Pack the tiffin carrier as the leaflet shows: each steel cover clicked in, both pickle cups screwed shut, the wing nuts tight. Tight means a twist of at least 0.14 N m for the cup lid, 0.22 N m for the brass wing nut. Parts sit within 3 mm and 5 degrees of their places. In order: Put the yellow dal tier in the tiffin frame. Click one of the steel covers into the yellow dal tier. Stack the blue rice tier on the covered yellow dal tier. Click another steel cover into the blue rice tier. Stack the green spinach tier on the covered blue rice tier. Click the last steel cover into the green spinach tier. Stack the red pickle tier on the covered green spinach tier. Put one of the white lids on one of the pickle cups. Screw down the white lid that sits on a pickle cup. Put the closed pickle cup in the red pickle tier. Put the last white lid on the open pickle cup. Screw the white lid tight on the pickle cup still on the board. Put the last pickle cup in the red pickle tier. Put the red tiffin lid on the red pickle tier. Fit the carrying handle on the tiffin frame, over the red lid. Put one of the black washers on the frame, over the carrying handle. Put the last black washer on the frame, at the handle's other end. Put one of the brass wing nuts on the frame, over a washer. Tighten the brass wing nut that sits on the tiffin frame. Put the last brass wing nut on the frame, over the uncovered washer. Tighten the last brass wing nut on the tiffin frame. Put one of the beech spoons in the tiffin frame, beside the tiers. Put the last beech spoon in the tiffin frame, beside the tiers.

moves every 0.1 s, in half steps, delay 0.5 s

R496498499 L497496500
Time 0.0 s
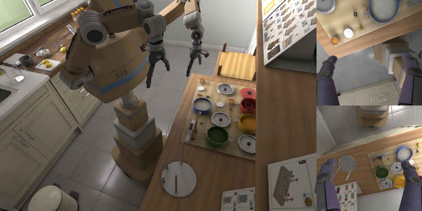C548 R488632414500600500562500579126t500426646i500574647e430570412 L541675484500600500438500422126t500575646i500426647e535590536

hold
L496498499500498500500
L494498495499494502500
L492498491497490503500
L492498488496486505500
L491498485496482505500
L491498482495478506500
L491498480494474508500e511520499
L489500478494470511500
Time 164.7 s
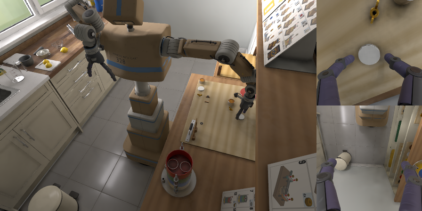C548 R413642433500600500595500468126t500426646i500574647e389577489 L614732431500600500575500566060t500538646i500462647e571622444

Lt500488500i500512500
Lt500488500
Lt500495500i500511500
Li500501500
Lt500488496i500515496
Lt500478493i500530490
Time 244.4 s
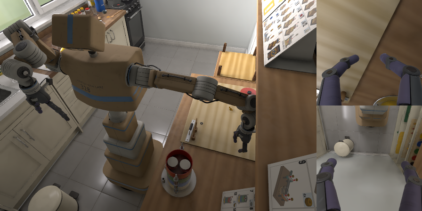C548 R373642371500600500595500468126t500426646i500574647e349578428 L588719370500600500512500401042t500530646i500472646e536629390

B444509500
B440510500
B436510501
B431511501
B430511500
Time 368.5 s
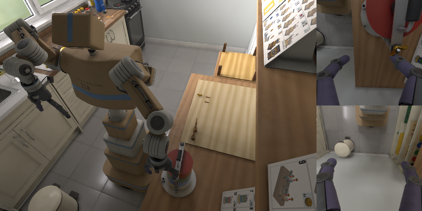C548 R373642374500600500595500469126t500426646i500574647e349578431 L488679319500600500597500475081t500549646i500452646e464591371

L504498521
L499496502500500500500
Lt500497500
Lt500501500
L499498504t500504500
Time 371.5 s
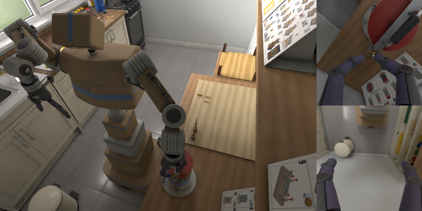C548 R373642374500600500595500469126t500426646i500574647e349578430 L501674318500600499588500547020t500519646i500482646e476588374

L499512504
L499508504
hold
hold
Lt500495500i500505500
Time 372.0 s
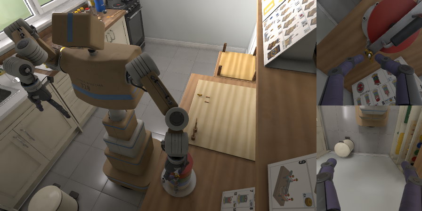C548 R373642374500600500595500469126t500426646i500574647e349578430 L503678318500600499582500557021t500519646i500481647e478589372

hold
Lt500495500i500505500
Lt500495500i500505500
Lt500497500i500506500
Lt500495498i500508497
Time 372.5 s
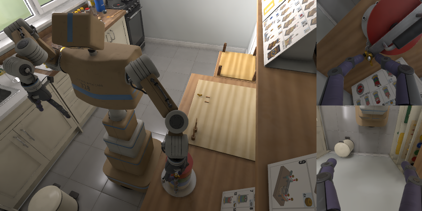C548 R373642374500600500595500469126t500426646i500574647e349578430 L503680318500600499582500557021t500519646i500481647e477590372

Lt500484492i500524487
Lt500474484i500537475
Lt500471482i500540471
Lt500471482i500540472
Lt500471483
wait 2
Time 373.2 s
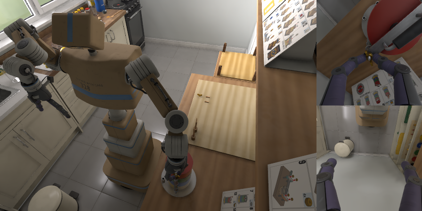C548 R373642374500600500595500469126t500426646i500574647e349578430 L503680318500600499582500557009t500513646i500488647e477590372

hold
hold
L497494503
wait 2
L497494503500520500500
L497494503500540500500
L497494503500548500500
L497494503500548500500
L497494503498548499500
L499494504498550499500
L499494504501548498500
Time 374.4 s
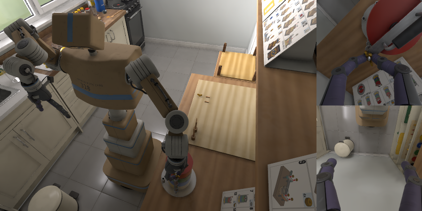C548 R373642374500600500595500469126t500426646i500574647e349578431 L503680318500600499585500553007t500512645i500488646e477591371

L499494507501546498500
L498494509500546500500
L499494507500546500500
L499494507501538498500
L499494507501524498500
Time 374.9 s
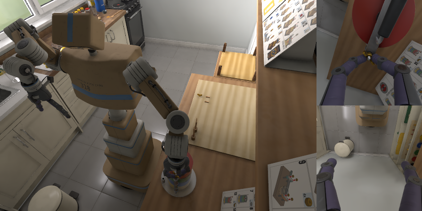C548 R373642374500600500595500469126t500426646i500574647e349578431 L503680318500600498599500511007t500512645i500488646e475592370

L499494507500518500500
L499494507500516500500
L501494506501516498500
L501494506501516498500
L501494506500516500500
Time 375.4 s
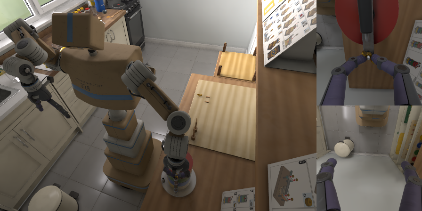C548 R373642374500600500595500469126t500426646i500574647e349577431 L503680318500600499596500472006t500511645i500488646e474594369

L501494506500516500500
L499496504500498500500
hold
L499496504
Lt500473484i500541471
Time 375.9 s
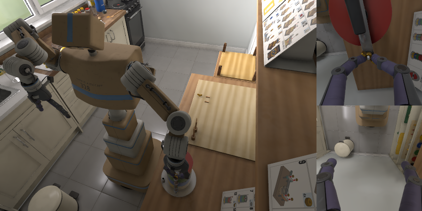C548 R373642374500600500595500469126t500426646i500574647e349577431 L503680318500600499591500458007t500511645i500488646e474595368

hold
Lt500478488i500535479
Lt500491496i500515494
Lt500501500i500499500
Lt500503500i500497500
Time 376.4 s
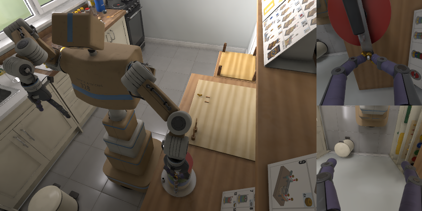C548 R373642374500600500595500469126t500426646i500574647e349578431 L503680318500600499590500457007t500511645i500488646e474595368

Lt500504500i500496500
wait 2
Li500499500
L497494503t500501500
L497476503t500502501
L499456504i500499500
L498448506
L498450506
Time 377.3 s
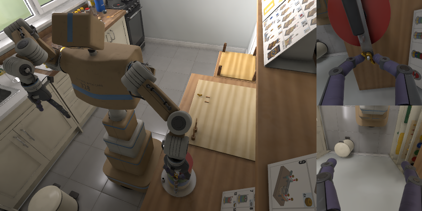C548 R373642374500600500595500469126t500426646i500574647e349578430 L503680318500600499590500456017t500516645i500483647e474595368

L499468504
hold
hold
L497498503
hold
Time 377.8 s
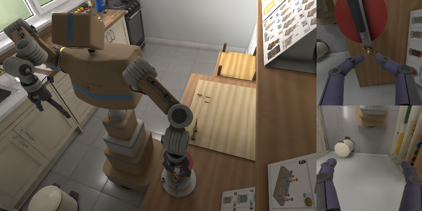C548 R373642374500600500595500469126t500426646i500574647e349578431 L503672318500600499590500456020t500518646i500482647e475592370

hold
hold
L498498506
hold
hold
hold
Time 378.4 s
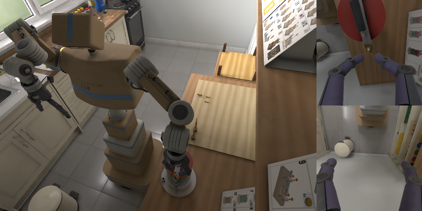C548 R373642374500600500595500469126t500426646i500574647e349578430 L503670318500600499590500456020t500518646i500482647e476590372

L501480511500510500500t500499500i500501500
L507464524500520500500
L519470552500530500500
L531486582500536500500
L538494599501538498500
L540496600501538498500
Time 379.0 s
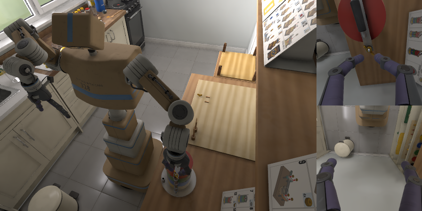C548 R373642374500600500595500469126t500426646i500574647e349578430 L503670318500600499590500455020t500518646i500482647e476590372

L539498597501538498500
L540500600501540498500
L540500600503540500500
L538498599503538500500
L539500597503538500500
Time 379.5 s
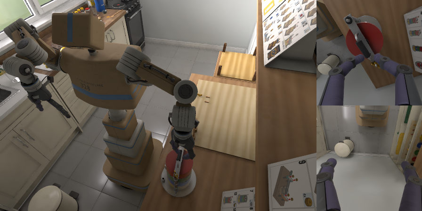C548 R373642375500600500595500469126t500426646i500574647e349578431 L510665335500600499573499431018t500517646i500483647e470585376

L538506596501538498500e524502496
L536524589501538498500e530510488
L532542583504540498500e539522480
L530556577504540498500
L530566574501538498500
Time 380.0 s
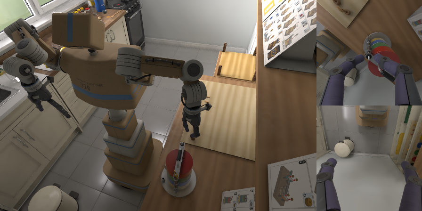C548 R373642374500600500595500469126t500426646i500574647e349578430 L521665361500600498544499410018t500517646i500483647e468585377

L529568572501538498500
L530568574501540498500
L527564571501538498500
L525564570501536498500
L520552558501530498500
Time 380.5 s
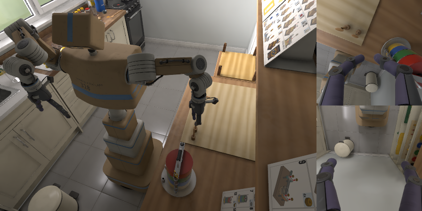C548 R373642374500600500595500469126t500426646i500574647e349578430 L530676382500600499509499400018t500517646i500483647e477588373

L514536540500522497500
L505518522498514499500
hold
hold
L499496502
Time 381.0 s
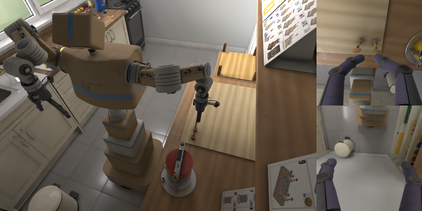C548 R373642375500600500595500469126t500426646i500574647e349578430 L538694400499600500476500403018t500517646i500483647e498599371

hold
hold
L500498503
L502498501
hold
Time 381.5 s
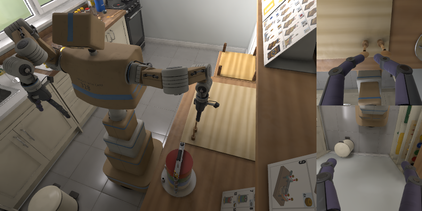C548 R372642374500600500595500469126t500426646i500574647e349578430 L540698404500600499467499405018t500517646i500483647e504602373

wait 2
B497500500
B490499500
B479498500
B467497500
B458496500
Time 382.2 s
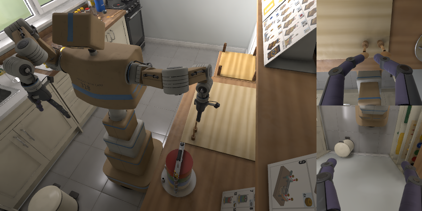C548 R373642374500600500595500469126t500426646i500574647e349578430 L540698403500600499468499405018t500517646i500483647e505602373

B448495500
B442494500
B437494500
B434494500
B432493500
